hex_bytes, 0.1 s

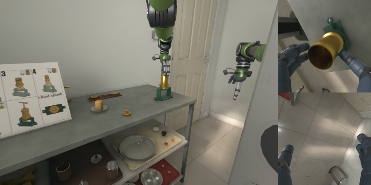R 582 220 765, 14 89 43, 35 -45 82, 126, tips 0 -75 146, 12 74 147, -12 74 147. L 173 148 865, 2 93 -36, -3 36 93, 62, tips 0 40 145, 12 -39 146, -12 -39 147. Base. Camera 1093, 0 30 95, 100 0 0

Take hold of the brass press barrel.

8008008008008008000008008008008008008008008008007FF7F68027FE711590819800800800800800800800800800800800800
